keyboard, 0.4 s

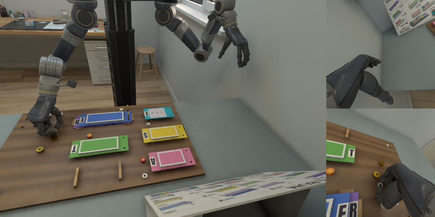R -372 492 445, 13 99 -3, -30 1 -95, 3, tips 18 33 106, 18 59 108, 6 43 68, -10 41 61, -21 40 55. L 332 279 746, 3 100 -3, -56 4 83, 96, tips 15 12 123, 21 -106 124, 4 -106 125, -13 -107 122, -28 -104 102. Base. Camera 1311, 5 62 79, 100 -8 0

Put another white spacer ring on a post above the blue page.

R> d12 r43 w4 x3
